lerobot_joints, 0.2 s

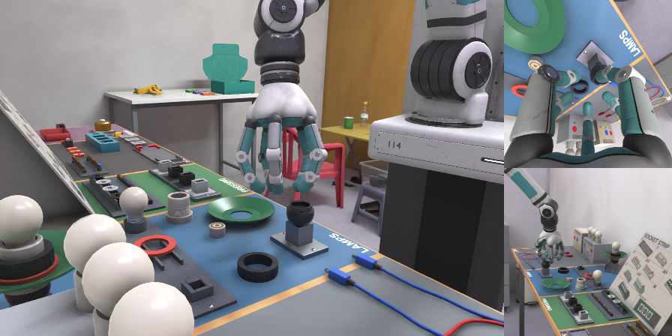R joints 22 8 129 25 40 -106, 469 -93 100, 19 22 -96, 41 87 28, 51, tips 0 -33 146, 32 -11 146, 20 27 147, -20 27 146, -32 -10 146. Torso joints 619. Camera 928 259 289, -71 -64 -28, -67 74 2
{"j1.pos": 22.3, "j2.pos": 7.8, "j3.pos": 129.2, "j4.pos": 25.2, "j5.pos": 40.5, "j6.pos": -105.6, "grip.pos": 32, "thumb_x.pos": 0.0, "thumb_y.pos": -33.4, "thumb_z.pos": 146.0, "index_x.pos": 31.7, "index_y.pos": -10.5, "index_z.pos": 146.0, "middle_x.pos": 20.0, "middle_y.pos": 26.9, "middle_z.pos": 146.6, "ring_x.pos": -20.2, "ring_y.pos": 26.9, "ring_z.pos": 146.4, "little_x.pos": -32.0, "little_y.pos": -10.2, "little_z.pos": 146.1, "t1.pos": 618.5}

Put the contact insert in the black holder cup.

{"j1.pos": 20.9, "j2.pos": 10.6, "j3.pos": 124.3, "j4.pos": 15.6, "j5.pos": 42.3, "j6.pos": -80.0, "grip.pos": 32, "thumb_x.pos": 0.0, "thumb_y.pos": -33.5, "thumb_z.pos": 146.0, "index_x.pos": 32.6, "index_y.pos": -10.2, "index_z.pos": 145.8, "middle_x.pos": 19.9, "middle_y.pos": 27.2, "middle_z.pos": 145.8, "ring_x.pos": -20.2, "ring_y.pos": 26.8, "ring_z.pos": 146.4, "little_x.pos": -32.5, "little_y.pos": -10.4, "little_z.pos": 146.1, "t1.pos": 618.5}
